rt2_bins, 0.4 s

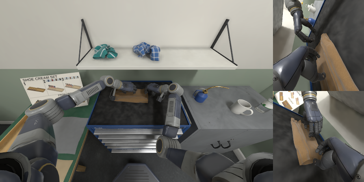R 596 -89 1016, 23 23 -95, 65 69 32, 20, tips 15 29 125, 21 64 126, 4 64 125, -13 64 122, -28 67 109. L 622 57 1009, 44 -5 -90, -3 100 -6, 55, tips 15 -12 124, 21 -82 125, 4 -82 126, -12 -83 122, -28 -85 109. Base. Head 0 46. Camera 115 1 1548, 70 0 -72, 0 -100 0

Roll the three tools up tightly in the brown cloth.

0 117 128 129 130 122 83 203 128 128 128 128 128 128 128 128 128 128 128 128 128 128 128 128 128 128 128 128 128 107 128 128 128 128 128 128 128 128 128 128 128 128 128 128 128 128 128 128 128 128
